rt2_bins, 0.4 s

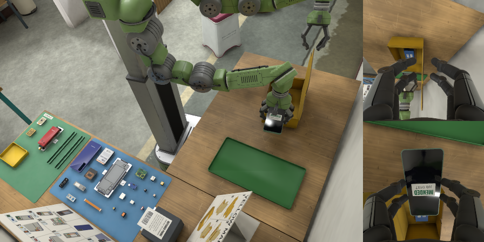R 578 -154 111, -1 -1 -100, -100 -2 1, 69, tips 18 -42 147, 18 43 147, -18 43 147, -18 -42 146. L 659 182 217, 3 -50 -87, 100 6 0, 29, tips 19 23 147, 18 -23 147, -18 -22 147, -18 23 147. Base. Camera 636 -896 1128, -35 48 -80, 91 37 -17

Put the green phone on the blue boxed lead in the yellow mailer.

0 131 218 124 129 128 131 146 128 128 128 128 128 128 128 128 128 128 128 128 128 128 128 128 128 128 195 128 128 128 128 128 128 128 128 128 128 128 128 128 128 128
